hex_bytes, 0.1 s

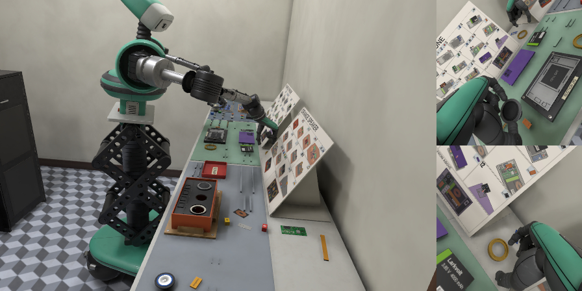R 248 477 1270, 0 100 1, 95 0 30, 34, tips 16 14 124, 15 83 126, 6 44 73, -10 40 65, -21 39 59. L 13 418 1609, 0 100 0, -87 0 50, 25, tips 17 -19 107, 16 -73 108, 7 -45 63, -10 -43 55, -22 -42 51. Base. Camera 1347, 2 37 93, 100 -5 0

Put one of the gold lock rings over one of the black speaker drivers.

8178808378117EB86E888800800800800800800800800800800800800800800800800800800800800800E60800800800800800800800800800800800800800800800800800800
